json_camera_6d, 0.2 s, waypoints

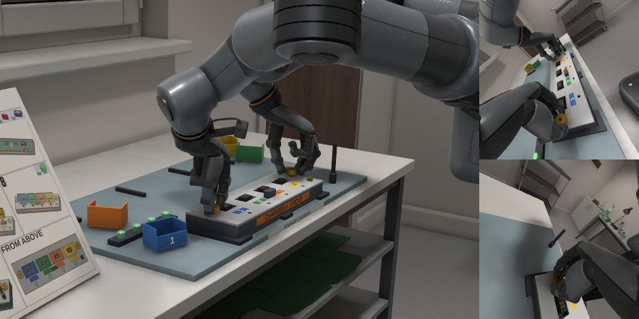R 98 13 1568, -4 97 25, 96 -3 28, 22, tips 16 30 123, 25 68 125, 6 68 125, -13 40 66. L -45 72 1327, -3 97 25, -25 24 -94, 20, tips 16 -28 124, 25 -65 125, 6 -64 125, -13 -40 67. Base. Camera 476, 4 -97 -26
{"right": {"position": [0.098, 0.013, 1.568], "rotation": [-0.275, -0.253, 0.928, 0.961, -0.035, 0.276], "gripper": 0.022, "thumb": [0.016, 0.030, 0.123], "index": [0.025, 0.068, 0.125], "middle": [0.006, 0.068, 0.125], "ring": [-0.013, 0.040, 0.066]}, "left": {"position": [-0.045, 0.072, 1.327], "rotation": [0.967, 0.095, -0.235, -0.251, 0.237, -0.938], "gripper": 0.020, "thumb": [0.016, -0.028, 0.124], "index": [0.025, -0.065, 0.125], "middle": [0.006, -0.064, 0.125], "ring": [-0.013, -0.040, 0.067]}, "base": [0.000, 0.000, 0.000]}

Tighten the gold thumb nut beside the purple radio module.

{"right": {"position": [0.099, 0.013, 1.571], "rotation": [0.392, -0.222, 0.893, 0.919, 0.127, -0.372], "gripper": 0.019, "thumb": [0.016, 0.033, 0.123], "index": [0.025, 0.068, 0.125], "middle": [0.006, 0.068, 0.124], "ring": [-0.013, 0.040, 0.066]}, "left": {"position": [-0.046, 0.072, 1.327], "rotation": [0.601, 0.225, -0.767, -0.799, 0.125, -0.588], "gripper": 0.002, "thumb": [0.018, -0.038, 0.121], "index": [0.025, -0.059, 0.123], "middle": [0.006, -0.059, 0.123], "ring": [-0.013, -0.040, 0.064]}, "base": [0.000, 0.000, 0.000]}
